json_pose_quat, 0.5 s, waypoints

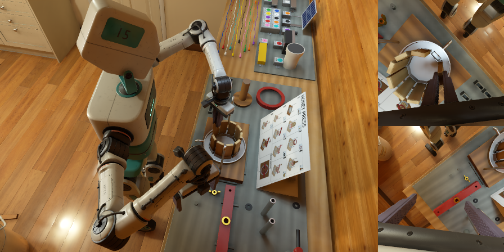R 360 -360 319, 0 0 -100, 79 61 0, 128. L 432 65 177, 0 0 -100, -73 69 0, 11. Base. Camera 365 -685 1178, -5 58 -81, 100 9 0
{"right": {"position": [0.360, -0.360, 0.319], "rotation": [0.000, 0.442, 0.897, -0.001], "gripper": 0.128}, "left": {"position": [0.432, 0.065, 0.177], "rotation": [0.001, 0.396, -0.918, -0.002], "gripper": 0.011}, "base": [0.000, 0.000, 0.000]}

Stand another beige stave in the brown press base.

{"left": {"position": [0.432, 0.064, 0.163], "rotation": [0.000, 0.396, -0.918, -0.001], "gripper": 0.023}}
